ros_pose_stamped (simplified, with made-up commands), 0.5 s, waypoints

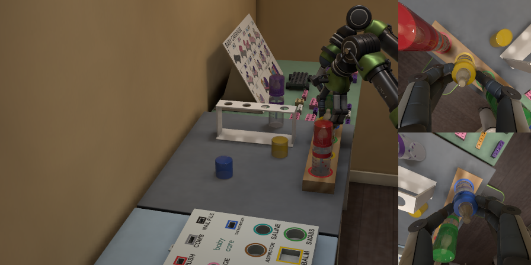R 386 -238 152, -1 3 -100, -87 -50 -1, 35, tips 0 -26 144, 12 26 146, -12 26 146. L 382 -44 150, 15 13 -98, 58 -81 -2, 35, tips 0 26 144, 12 -26 146, -12 -26 146. Base. Camera 285 1402 831, 28 -85 -45, -96 -29 -5
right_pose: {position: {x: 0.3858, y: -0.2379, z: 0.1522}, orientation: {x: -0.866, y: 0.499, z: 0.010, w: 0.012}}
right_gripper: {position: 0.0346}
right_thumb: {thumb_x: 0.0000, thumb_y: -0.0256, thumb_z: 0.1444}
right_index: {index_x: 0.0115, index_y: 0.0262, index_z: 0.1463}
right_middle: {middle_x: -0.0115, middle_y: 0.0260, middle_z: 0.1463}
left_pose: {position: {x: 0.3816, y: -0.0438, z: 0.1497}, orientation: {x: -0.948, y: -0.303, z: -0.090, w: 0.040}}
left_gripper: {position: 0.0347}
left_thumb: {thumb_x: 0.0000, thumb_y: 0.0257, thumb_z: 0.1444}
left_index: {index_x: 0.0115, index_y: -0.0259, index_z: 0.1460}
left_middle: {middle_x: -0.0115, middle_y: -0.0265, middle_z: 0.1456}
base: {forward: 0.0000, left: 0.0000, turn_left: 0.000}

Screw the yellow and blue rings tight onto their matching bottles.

right_pose: {position: {x: 0.3869, y: -0.2378, z: 0.1431}, orientation: {x: -0.963, y: 0.269, z: 0.007, w: 0.014}}
right_gripper: {position: 0.0200}
right_thumb: {thumb_x: 0.0000, thumb_y: 0.0062, thumb_z: 0.1304}
right_index: {index_x: 0.0115, index_y: -0.0018, index_z: 0.1355}
right_middle: {middle_x: -0.0115, middle_y: -0.0030, middle_z: 0.1344}
left_pose: {position: {x: 0.3815, y: -0.0412, z: 0.1413}, orientation: {x: -0.988, y: 0.106, z: -0.109, w: 0.005}}
left_gripper: {position: 0.0202}
left_thumb: {thumb_x: 0.0000, thumb_y: -0.0054, thumb_z: 0.1309}
left_index: {index_x: 0.0115, index_y: -0.0005, index_z: 0.1363}
left_middle: {middle_x: -0.0115, middle_y: 0.0026, middle_z: 0.1343}
base: {forward: 0.0000, left: 0.0001, turn_left: 0.000}
